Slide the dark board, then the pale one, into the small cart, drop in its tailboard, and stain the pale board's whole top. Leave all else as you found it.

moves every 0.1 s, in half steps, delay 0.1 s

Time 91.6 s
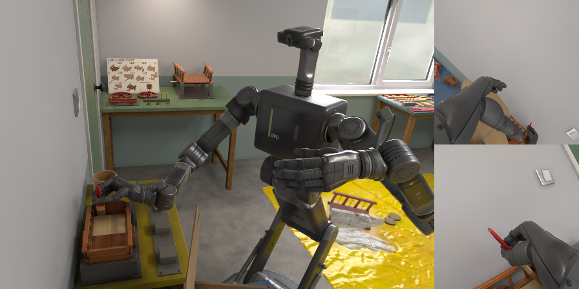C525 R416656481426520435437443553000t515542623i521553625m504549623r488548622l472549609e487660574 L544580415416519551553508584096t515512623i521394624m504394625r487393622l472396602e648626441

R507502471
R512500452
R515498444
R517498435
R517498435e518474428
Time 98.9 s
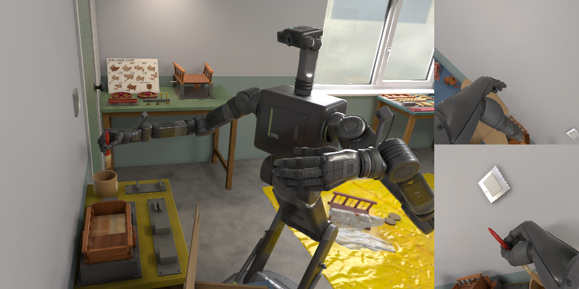C525 R405644553495518402405468499000t516542623i521553625m504549623r488548622l472548609e496651641 L544580415416519551553508584096t515512623i521394624m504394625r487393622l472396602e648626441

hold
R497514500
R492530501
R492550501502500501500e505530473
R494562500
R497568500
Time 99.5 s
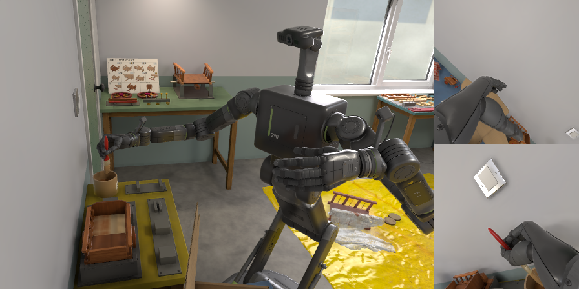C525 R404651553495518402405468499000t516542623i521553625m504549623r488548622l472548609e496654638 L544580415416519551553508584096t515512623i521394624m504394625r487393622l472396602e648626441

R497566500
R500554500
R501540498
R500520500
R500506500
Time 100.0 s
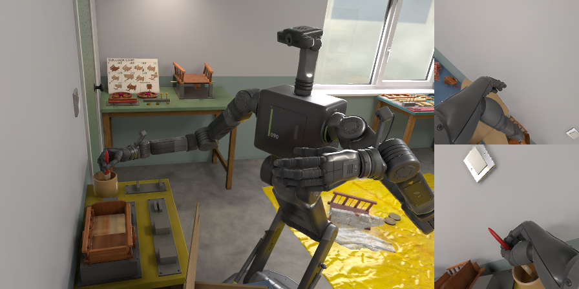C525 R403665553495518402405467499000t516542623i521553625m504549623r488548622l472548609e500663629 L544580415416519551553508584096t515512623i521394624m504394625r487393622l472396602e648626441

hold
hold
hold
hold
R500498503
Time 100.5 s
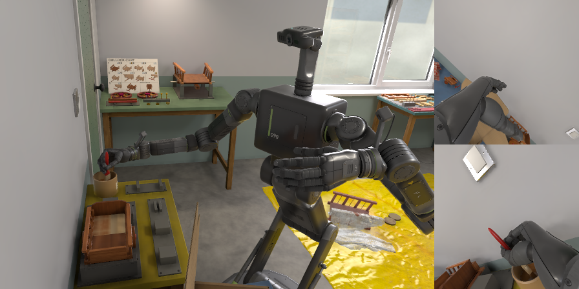C525 R403666553495518402405467499000t516542623i521553625m504549623r488548622l472548609e500664629 L544580415416519551553508584096t515512623i521394624m504394625r487393622l472396602e648626441

hold
hold
hold
R500480500
R501458498
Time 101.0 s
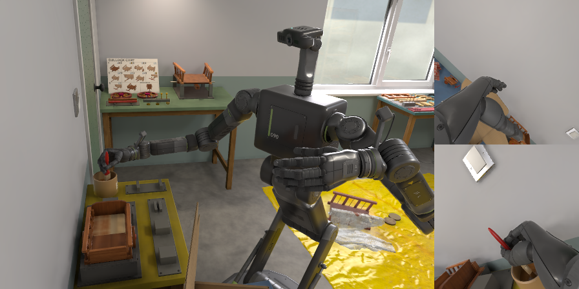C525 R403666553495518402405468499000t516542623i521553625m504549623r488548622l472548609e500664629 L544580415416519551553508584096t515512623i521394624m504394625r487393622l472396602e648626441

R501428498e483460541
R502408494e477444551
R514404475500508500500e477434557
R526414451500520500500
R542432428502528501500
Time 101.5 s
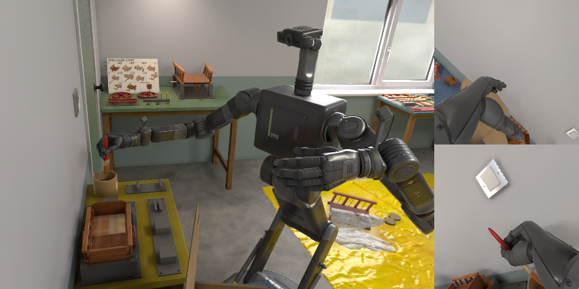C525 R405646550491519402405468503000t516542623i521553625m504549623r488548622l472548609e496653639 L544580415416519551553508584096t515512623i521394624m504394625r487393622l472396602e648626441

R551446414500534503500e446408519
R552462407500538503500e443448477
R549470402503540503500e452510434
R542480394506536502500
R536486386507532504500
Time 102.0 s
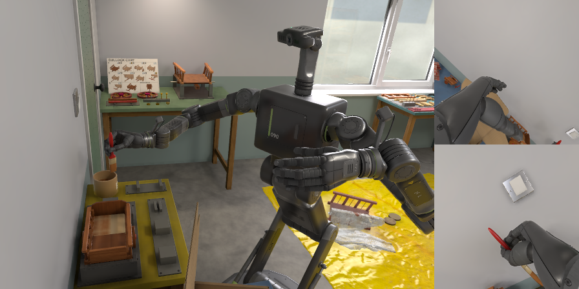C525 R416635528461519410411465530000t516542623i521553625m504549623r488548622l472548609e484639639 L544580415416519551553508584096t515512623i521394624m504394625r487393622l472396602e648626441

R532490382508528507500
R527492381508528507500
R527494381508528507500
R527496381508526507500
R528510389508524509500
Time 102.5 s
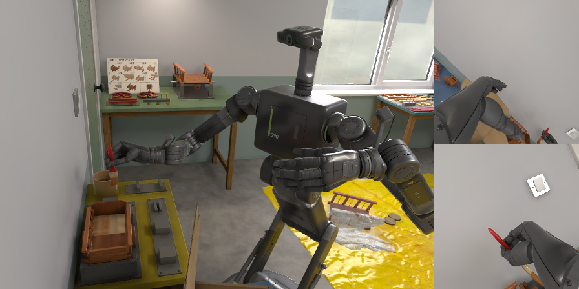C525 R423633498439522424423458549000t516542623i521553625m504549623r488548622l472548609e481657600 L544580415416519551553508584096t515512623i521394624m504394625r487393622l472396602e648626441

R527528396509522511500t499513495i499488495l502498499
R524556430511516512500e528510416
R519580469511508515500e522514469
R509580502509502514500
R504560514505500510500
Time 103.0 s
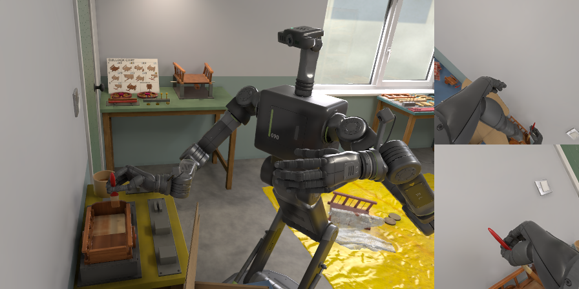C525 R429646479427521435436446555000t515542623i521553625m504549623r488548622l472548609e488661574 L544581414416519551553508584096t515512623i521394624m504394625r487393622l472396602e648626441

R502532513
R500510506502500501500
R502500501
hold
hold
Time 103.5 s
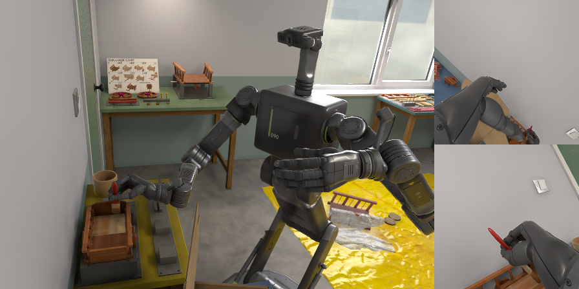C525 R429652481426520436438442553000t515542623i521553625m504549623r488548622l472548609e490663576 L544580414416519551553508584096t515512623i521394624m504394625r487393622l472396602e648626441

hold
hold
hold
hold
hold
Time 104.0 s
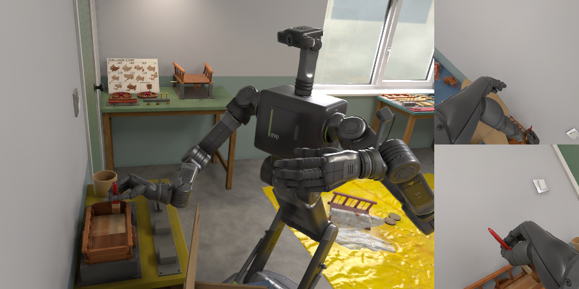C525 R429652481426520436438443553000t515542623i521553625m504549623r488548622l472548609e490663576 L544580415416519551553508584096t515512623i521394624m504394625r487393622l472396602e648626441

hold
R499496504
hold
hold
hold
